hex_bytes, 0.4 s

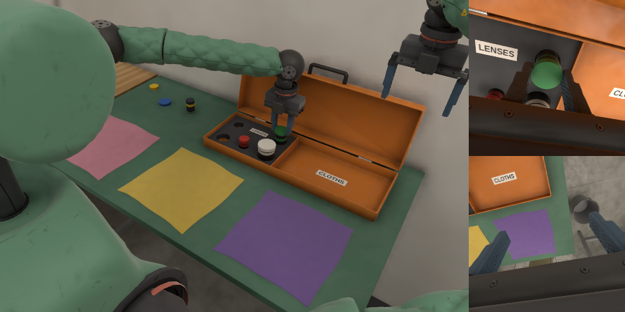R 374 375 651, 0 100 0, 82 0 -57, 110. L 154 643 935, 0 100 0, 82 0 -57, 40. Camera 714, 1 63 78, 100 -1 0

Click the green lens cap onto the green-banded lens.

8008008008008008000008078018488047FC81CB38
